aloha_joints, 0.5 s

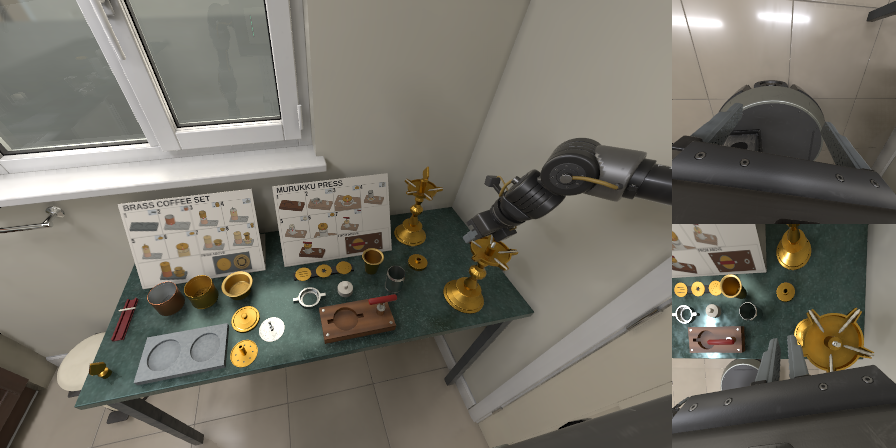R joints 96 69 -106 104 -60 -10 -67, 532 -471 1108, 37 6 -93, 17 -98 0, 12. L joints -17 10 -28 25 1 0 -73, 14 311 523, 11 -2 -99, 97 -21 11, 110. Torso joints 922. Base. Camera 128 -19 1623, 71 -16 -69, -22 -98 0
[-0.292, 0.176, -0.490, 0.443, 0.020, 0.004, -1.268, 1.00, 1.677, 1.209, -1.850, 1.824, -1.042, -0.167, -1.167, 0.11, 0.922, 0.000, 0.000, 0.000]

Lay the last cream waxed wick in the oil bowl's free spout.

[-0.291, 0.176, -0.490, 0.439, 0.020, 0.008, -1.268, 1.00, 1.676, 1.201, -1.849, 1.822, -1.044, -0.168, -1.162, 0.11, 0.922, 0.021, 0.001, 0.145]
